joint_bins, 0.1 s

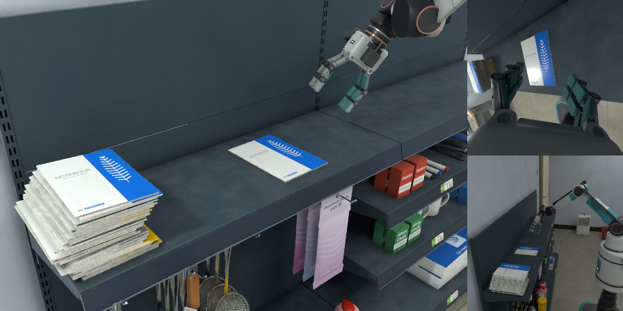R joints 32 58 127 36 92 -3, 751 -270 148, 27 51 -81, -38 -72 -58, 90. Torso joints 202. Camera 34 617 555, 69 -55 -46, -63 -78 0

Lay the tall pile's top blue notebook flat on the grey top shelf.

done
